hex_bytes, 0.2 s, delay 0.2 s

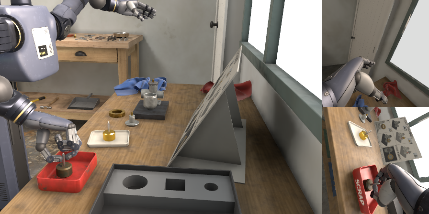R -219 356 614, 27 91 -30, 85 -9 51, 0, tips 17 35 106, 19 54 108, 6 43 68, -10 41 61, -22 40 55. L -57 50 1360, 83 50 -26, -41 23 -88, 96, tips 15 12 123, 21 -106 124, 4 -106 125, -13 -107 122, -28 -104 102. Base. Camera 396, 0 33 94, 100 -1 0

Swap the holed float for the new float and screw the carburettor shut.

800800800800800800E1A8007E280C7F384C8018018008238017FE81E7FF7FB817800800800800800800000800800800800800800800800800800800800800800800800800800
